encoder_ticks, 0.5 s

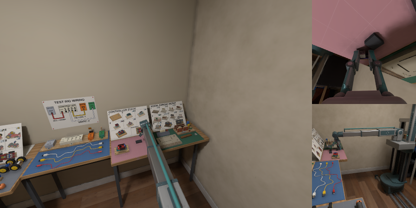R joints 6 87 233 227 -15 -100 131, 909 -141 824, -25 -23 -94, 68 -73 0, 21. Torso joints 596. Base. Camera 42 138 1623, 87 -32 -38, -34 -94 0
2112,3038,233,227,1880,911,3534,21,596,0,0,2048

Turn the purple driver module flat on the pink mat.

2136,3059,241,235,2070,861,3375,6,596,0,0,2048
